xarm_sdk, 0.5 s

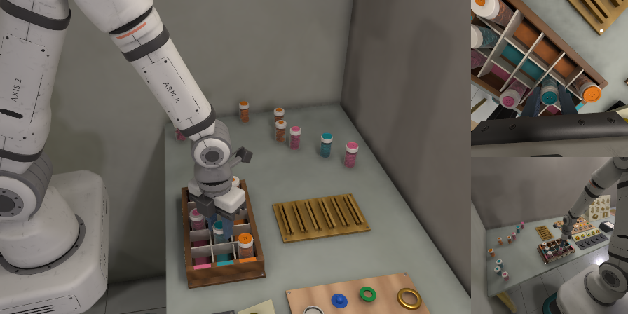R 415 -33 55, 1 0 -100, 65 -76 0, 30. Base. Camera 347 -622 704, 14 78 -61, 97 -22 -5
arm.set_servo_cartesian([414.8, -33.4, 54.8, 179.8, -0.4, 40.4])
arm.set_gripper_position(233)
base.move(0.0, 0.0, 0.0)

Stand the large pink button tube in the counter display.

arm.set_servo_cartesian([414.8, -33.3, 53.6, 179.8, -0.4, 40.4])
arm.set_gripper_position(348)
